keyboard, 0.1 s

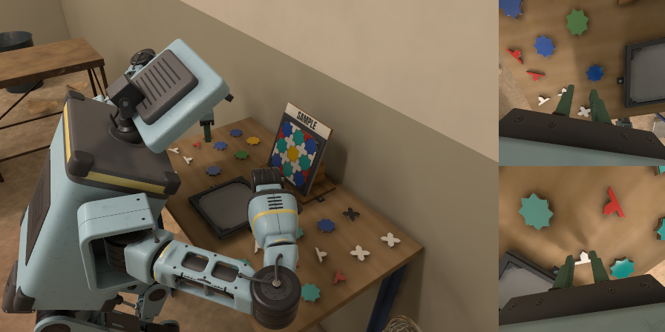R 39 838 767, 0 100 1, -6 0 -100, 30. L -147 746 1157, 1 100 0, 17 0 -99, 30. Base. Camera 878, 0 60 80, 100 0 0

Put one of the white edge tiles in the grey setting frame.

L> a8 f16 w13 e1
